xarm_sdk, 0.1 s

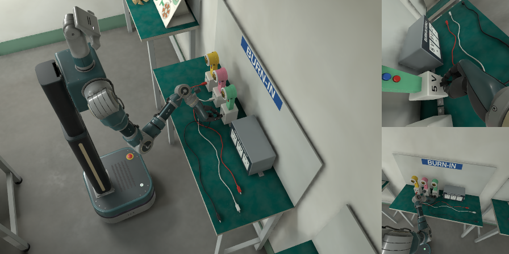R 582 -197 855, 88 -20 -44, -37 -86 -35, 0, tips 6 40 122, 18 57 126, 6 45 63, -10 43 56, -22 41 51. Base. Camera 21 -1095 2396, 22 49 -84, 91 -42 0
arm.set_servo_cartesian([582.3, -197.3, 854.8, -141.4, -55.6, -56.8])
arm.set_gripper_position(0)
arm.move_thumb(5.7, 40.0, 121.8)
arm.move_index(18.0, 57.5, 125.5)
arm.move_middle(6.2, 44.8, 63.2)
arm.move_ring(-10.0, 42.9, 55.8)
arm.move_little(-21.6, 41.3, 51.0)
base.move(0.0, 0.0, 0.0)

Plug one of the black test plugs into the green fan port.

arm.set_servo_cartesian([584.1, -197.5, 855.4, -141.3, -55.6, -56.7])
arm.move_thumb(15.2, 39.1, 121.7)
arm.move_index(17.1, 54.0, 122.5)
arm.move_middle(6.2, 44.3, 68.2)
arm.move_ring(-10.0, 40.8, 59.9)
arm.move_little(-21.1, 40.3, 56.0)
base.move(-0.3, 0.1, 0.0)
